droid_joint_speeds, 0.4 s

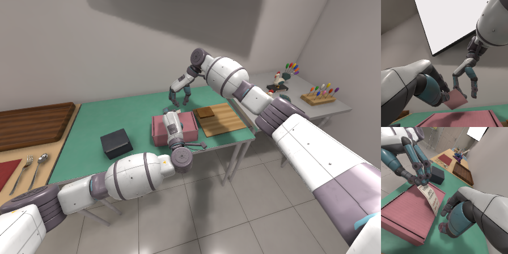R joints 91 20 -56 57 91 -83 -65, 869 -49 146, 0 -1 -100, -7 100 -1, 19, tips 21 38 153, 30 78 155, 6 78 155. L joints 69 29 -80 112 -52 -90 107, 737 -2 175, 91 -1 -42, -39 -34 -85, 0, tips 22 -47 153, 30 -64 155, 6 -65 155. Torso joints 473. Base. Head -8 46. Camera 199 -11 636, 69 -10 -72, -14 -99 0

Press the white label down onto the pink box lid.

[0.00, 0.00, 0.00, 0.00, 0.00, 0.00, 0.00, 0.84, 0.000, 0.000, 0.000, 0.000, 0.000, 0.000, 0.000, 0.000, 0.000, -0.02, 0.00, -0.01, -0.01, -0.02, 0.00, 0.01, 1.00, 0.000, 0.000, 0.000, 0.000, 0.000, 0.000, 0.000, 0.000, 0.000, 0.000, 0.000, 0.000, 0.000, 0.00, 0.00]
